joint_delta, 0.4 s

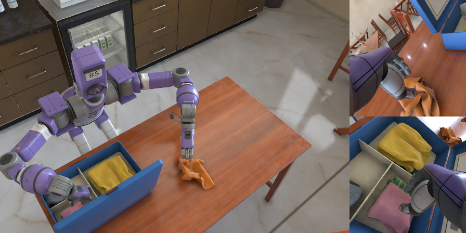R joints 127 66 -77 98 107 -94 -55, 485 -308 127, 0 -34 -94, 0 94 -34, 30, tips 15 24 124, 21 69 125, 4 69 125, -13 70 122. L joints 128 69 -82 106 93 -57 1, 567 244 139, 7 -5 -100, -80 59 -8, 36, tips 15 -22 124, 21 -72 125, 4 -72 125, -13 -72 122. Torso joints 262. Base. Camera 1219 -365 1486, -50 41 -77, 60 80 3

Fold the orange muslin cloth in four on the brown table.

Rt500500500i500500500m500500499r500500500 L494535486612333488763490t500494500i500505500m500504500r500505500 B500500500
